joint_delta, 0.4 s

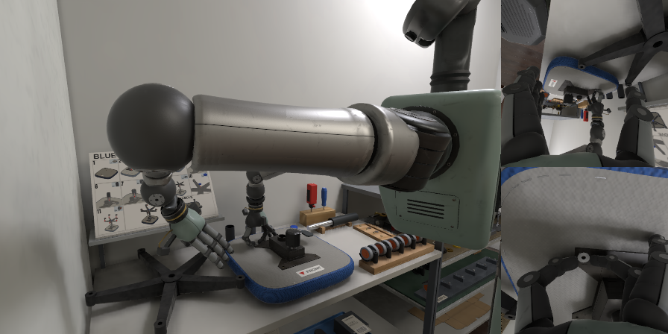R joints 85 -6 -127 36 -63 25 -123, 664 -64 65, 0 -1 -100, -13 -99 1, 15, tips 0 -18 129, 23 94 136, 0 15 131, -23 97 134. L joints 110 67 -122 102 -51 29 -42, 523 290 223, 7 -54 -84, 99 13 0, 126, tips 0 76 145, 23 -74 147, 0 -74 147, -23 -74 147. Torso joints 627. Base. Camera -57 690 568, 69 -70 -17, -71 -70 -2

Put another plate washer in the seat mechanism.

R542606577659468419577501t500499500i500505497m500501500r500503498 L500500500501500499501500 B500500500
